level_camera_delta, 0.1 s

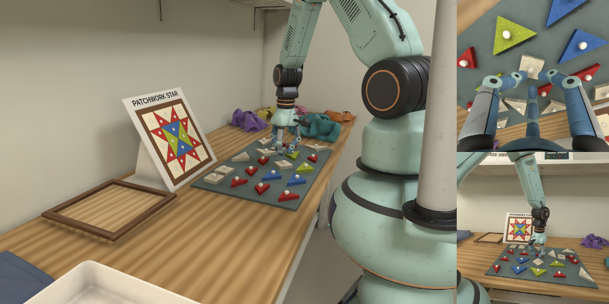R 191 350 1035, 0 100 -1, -100 0 -9, 22, tips 0 -19 147, 16 9 146, -16 9 146. Base. Camera 419, 0 33 95, 100 -1 0

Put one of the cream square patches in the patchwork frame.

R502502501500500500501i500500500m500500500
